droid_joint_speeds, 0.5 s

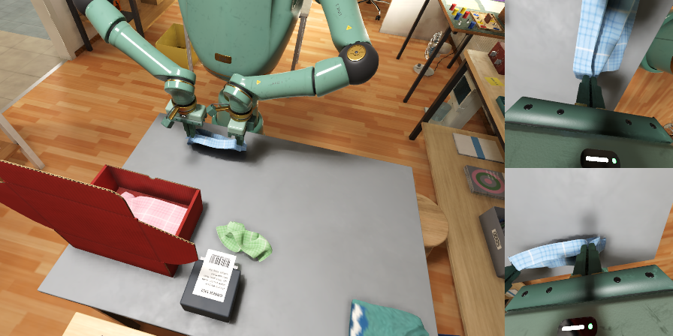R joints 80 9 -117 89 103 -75 97, 363 -21 123, -9 -2 -100, 13 -99 1, 2. L joints 71 36 -108 110 90 -82 21, 329 141 124, -9 -1 -100, -99 -12 9, 2. Torso joints 448. Base. Camera 920 361 784, -59 -17 -79, -35 93 6

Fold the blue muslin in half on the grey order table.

[-0.18, -0.12, 0.04, -0.48, -0.13, 0.11, -0.30, 1.00, -0.12, -0.10, 0.05, -0.40, -0.18, 0.16, -0.27, 1.00, 0.000, 0.000, 0.000, 0.000]
